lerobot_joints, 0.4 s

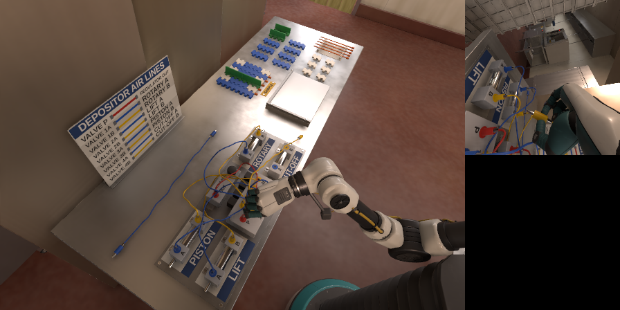R joints 23 2 104 28 -67 -65, 612 -175 1018, 65 -12 -75, 47 84 28, 2, tips 19 34 106, 18 58 108, 7 45 63, -10 43 56, -22 41 51. Torso joints 411. Base. Camera 629 145 1688, 8 -58 -81, -97 -23 7
{"j1.pos": 23.0, "j2.pos": 1.8, "j3.pos": 104.2, "j4.pos": 27.8, "j5.pos": -67.1, "j6.pos": -64.8, "grip.pos": 3, "thumb_x.pos": 18.7, "thumb_y.pos": 33.9, "thumb_z.pos": 105.9, "index_x.pos": 18.3, "index_y.pos": 58.0, "index_z.pos": 107.8, "middle_x.pos": 6.6, "middle_y.pos": 44.7, "middle_z.pos": 63.3, "ring_x.pos": -9.8, "ring_y.pos": 42.8, "ring_z.pos": 56.5, "little_x.pos": -21.8, "little_y.pos": 41.4, "little_z.pos": 51.4, "t1.pos": 411.3, "forward.pos": 0.0, "left.pos": 0.0, "turn_left.pos": 0.0}

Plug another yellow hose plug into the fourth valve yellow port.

{"j1.pos": 18.9, "j2.pos": 19.6, "j3.pos": 104.8, "j4.pos": 50.1, "j5.pos": -56.4, "j6.pos": -86.7, "grip.pos": 0, "thumb_x.pos": 18.7, "thumb_y.pos": 38.8, "thumb_z.pos": 103.9, "index_x.pos": 19.4, "index_y.pos": 51.8, "index_z.pos": 104.6, "middle_x.pos": 6.6, "middle_y.pos": 44.4, "middle_z.pos": 63.9, "ring_x.pos": -9.9, "ring_y.pos": 43.0, "ring_z.pos": 56.4, "little_x.pos": -21.5, "little_y.pos": 40.8, "little_z.pos": 52.1, "t1.pos": 411.3, "forward.pos": 0.1, "left.pos": -0.1, "turn_left.pos": 0.0}
